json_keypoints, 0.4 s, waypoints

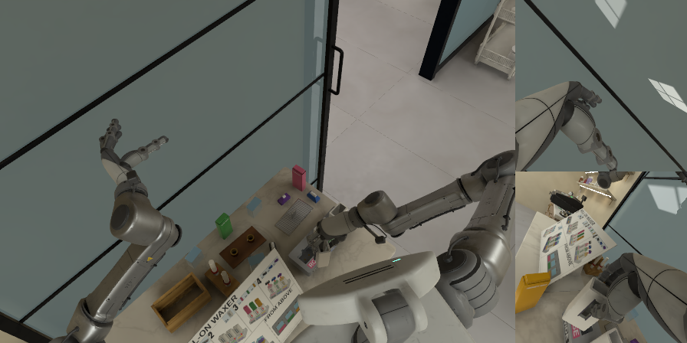R 440 -153 190, 8 28 -96, 25 92 29, 35, tips 14 24 134, 26 75 135, 6 76 135, -12 47 60. L 662 223 729, 71 -70 -9, -70 -71 -1, 104, tips 9 10 133, 25 -112 135, 7 -113 135, -11 -113 131. Base. Camera -34 181 1438, 55 -18 -82, -41 -91 -8
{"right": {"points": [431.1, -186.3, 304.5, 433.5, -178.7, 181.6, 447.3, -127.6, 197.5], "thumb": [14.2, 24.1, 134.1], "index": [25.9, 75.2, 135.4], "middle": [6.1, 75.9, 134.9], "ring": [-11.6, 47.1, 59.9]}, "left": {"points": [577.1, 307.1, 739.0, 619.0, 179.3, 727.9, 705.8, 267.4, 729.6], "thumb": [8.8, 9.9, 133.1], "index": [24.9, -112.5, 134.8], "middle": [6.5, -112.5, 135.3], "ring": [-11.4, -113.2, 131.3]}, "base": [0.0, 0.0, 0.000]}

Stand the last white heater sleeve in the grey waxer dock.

{"right": {"points": [438.4, -172.0, 296.2, 447.7, -160.1, 175.5, 469.1, -127.6, 187.1], "thumb": [14.2, 39.1, 131.1], "index": [24.7, 67.6, 133.7], "middle": [7.1, 69.9, 133.9], "ring": [-11.6, 47.2, 59.9]}, "left": {"points": [577.2, 307.3, 738.8, 619.1, 179.4, 727.8, 705.9, 267.6, 729.6]}}
